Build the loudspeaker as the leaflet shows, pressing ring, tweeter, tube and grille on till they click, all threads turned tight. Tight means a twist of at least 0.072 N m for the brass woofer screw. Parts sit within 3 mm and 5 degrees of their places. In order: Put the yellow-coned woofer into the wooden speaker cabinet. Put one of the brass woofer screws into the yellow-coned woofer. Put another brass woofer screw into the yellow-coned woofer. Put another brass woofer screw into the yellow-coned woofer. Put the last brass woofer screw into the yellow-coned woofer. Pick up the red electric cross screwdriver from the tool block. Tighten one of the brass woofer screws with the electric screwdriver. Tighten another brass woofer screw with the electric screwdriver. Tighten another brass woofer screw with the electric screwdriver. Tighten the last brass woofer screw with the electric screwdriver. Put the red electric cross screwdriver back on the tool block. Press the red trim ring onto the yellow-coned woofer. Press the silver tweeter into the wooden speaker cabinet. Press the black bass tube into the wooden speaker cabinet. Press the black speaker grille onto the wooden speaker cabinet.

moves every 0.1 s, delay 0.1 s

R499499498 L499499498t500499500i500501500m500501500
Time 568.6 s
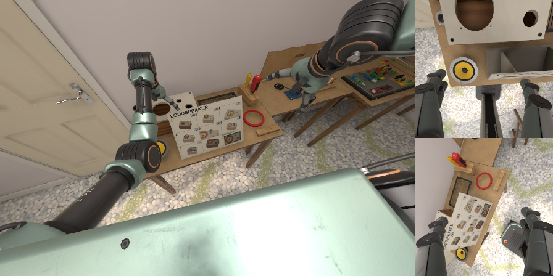C559 R564580339503590543566530432126t500425646i512574647m488574647e618499263 L444628362500600500598500522126t500575645i512426647m488426647e450596288

L496498497503498499500t500491500i500509500m500509500
L491497494506494497500t500488500i500512500m500512500
L486496491510491496500t500489500i500511500m500511500
L483495489511489495500t500492500i500511500m500511500
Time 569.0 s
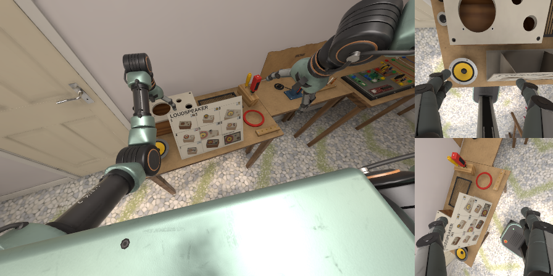C559 R564580339503590543566530431126t500425646i512574647m488574647e617498263 L441627361503600508596495529109t500564646i512437647m488437647e449601284

L482496488512488494500t500493500i500511500m500511500
L482498487513487493500t500494500i500511500m500511500
R500499499 L482500486513487493500t500494500i500511500m500511500
L482502486512487493500t500494500i500511500m500511500
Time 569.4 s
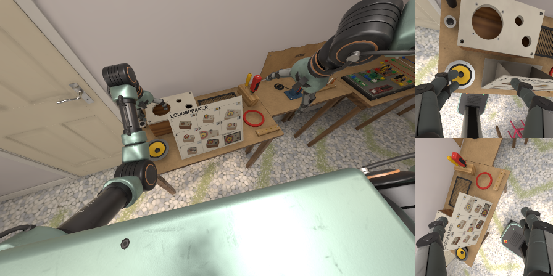C559 R564580339503590543566530431126t500425646i512574647m488574647e618499263 L434626356509595530586478545086t500555646i512452647m488452647e444611274

L482506485512486492500t500493500i500511500m500511500
L483511484512485491500t500492500i500511500m500511500
L485518482511485492500t500491500i500512500m500512500
L489524482509486493500t500491500i500512500m500512500
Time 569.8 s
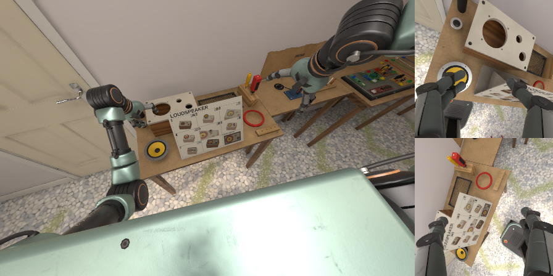C559 R564580339503590543566530431126t500425646i512574647m488574647e618499264 L427632350511587547572460557064t500546646i512465647m488465647e436621259

L493529482507487495500t500491500i500512500m500512500
L497531484505489497500t500491500i500506500m500506500
L498531483504490497500t500489500i500505500m500505500
L498530481504490496500t500488500
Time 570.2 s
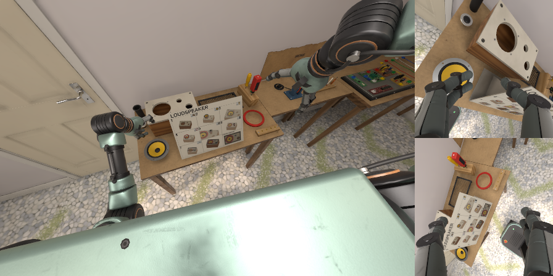C559 R564580339503590543566530431126t500425646i512574647m488574647e618498264 L426643345508584554561453564046t500536646i512473647m488473647e437627242

L496528478505490495500t500496499i500505499m500505499
L495526475506491494500t500484495i500514496m500514496
L494524472506491493500t500495499i500503499m500503499
L493521471506491492500t500484496i500508498m500508498
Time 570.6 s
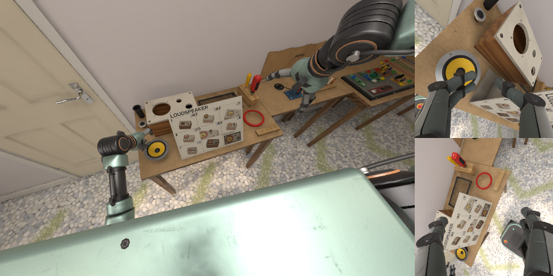C559 R564580339503590543566530431126t500425646i512574647m488574647e618499264 L424656333507578563545442567024t500523644i512482645m488482645e435630223

L492519470506492491500t500503502i500493502m500493502
L492518470507493490500
L492517470507493490500
L491517470506493489500
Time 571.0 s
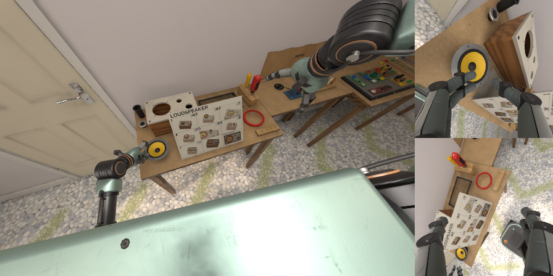C559 R564580339503590543566530431126t500425646i512574647m488574647e618498264 L421662323510571570531431566031t500525645i512477646m488477646e426626203

L492519471506494489500
L493522475506494489500t500501500i500499500m500499500
L495523483505495491500
L497520494504497494500
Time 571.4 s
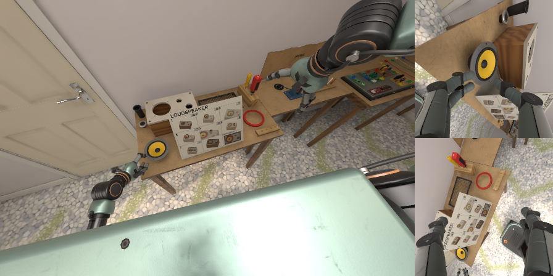C559 R564580339503590543566530431126t500425646i512574647m488574647e618498264 L419671313514563576514423562033t500526645i512475647m488475647e419620191

L499514501
hold
L501501500500500500500
hold
